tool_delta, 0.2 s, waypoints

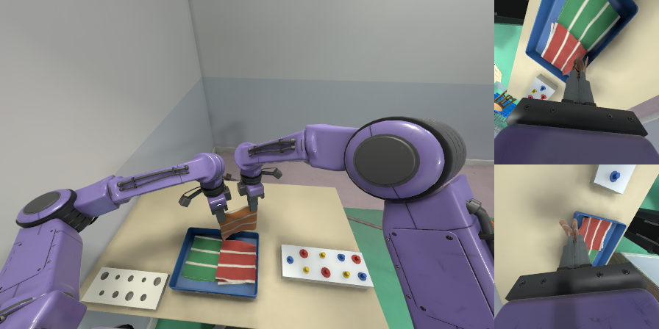R 21 525 324, 5 98 -20, 35 -21 -91, 4. L -89 525 281, 9 98 -19, -36 21 91, 4. Base. Head 3 44. Camera 1535, 0 70 72, 100 0 0

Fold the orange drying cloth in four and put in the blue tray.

R466516504493496514499 L532501500507504514496 B500500500
